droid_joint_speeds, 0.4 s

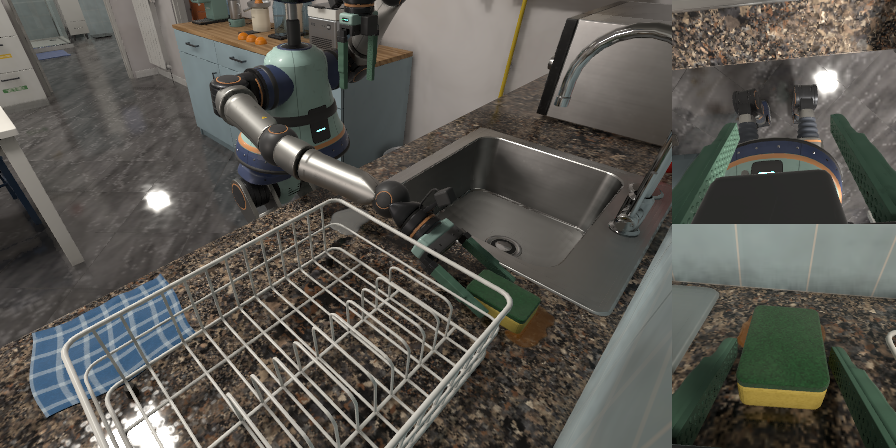R joints 85 16 -87 26 -120 19 30, 836 -260 931, 94 1 -34, 1 -100 -2, 80. L joints 143 -3 -101 66 143 -100 69, 343 -58 1119, 0 0 -100, 0 -100 0, 80. Torso joints 222. Camera 957 -718 1380, -58 55 -61, 69 72 -1

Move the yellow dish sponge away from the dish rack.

[-0.02, -0.13, 0.05, -0.24, 0.19, -0.06, -0.26, 0.00, 0.00, 0.00, 0.00, 0.00, 0.00, 0.00, 0.00, 0.00, 0.000]
